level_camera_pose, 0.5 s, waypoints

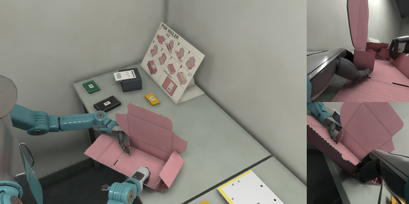R -36 998 644, 14 96 26, 46 -29 84, 0, tips 16 36 124, 22 48 125, 5 49 125. L -88 1032 840, 39 52 -76, -89 43 -16, 41, tips 36 -28 122, 19 -89 125, 4 -79 125. Base. Camera 1037, 0 66 75, 100 0 0
R491750411514596526546471584000t500500500i500500500m500500500 L478758460539552424411543484041t500500500i500500500m500500500 B500500500

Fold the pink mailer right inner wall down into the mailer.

R491750411514596525546471584000t504529487i497480490m500492496 L477756460538554425411543486051t479515503i502509500m500502500
